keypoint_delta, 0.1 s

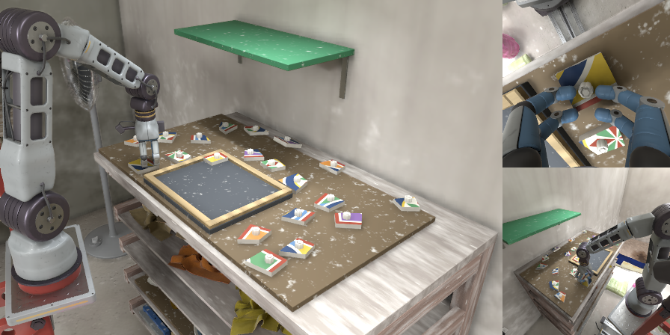R -317 681 1326, -1 100 -2, -26 1 97, 24, tips 18 -20 131, 18 20 131, -18 20 131, -18 -20 131. Base. Camera 712, 0 47 88, 100 0 0

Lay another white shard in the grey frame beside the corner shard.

R500503500498501507502500494t500503500i500495500m500495500r500505500 B500500500
